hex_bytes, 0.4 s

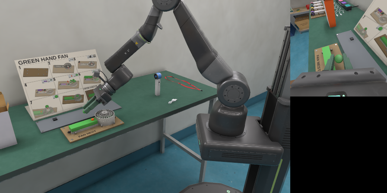R -265 455 880, -74 61 -28, -36 -1 93, 27. Base. Camera 1335, 0 41 91, 100 0 0

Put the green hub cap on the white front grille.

60773250B800800800FF1800800800
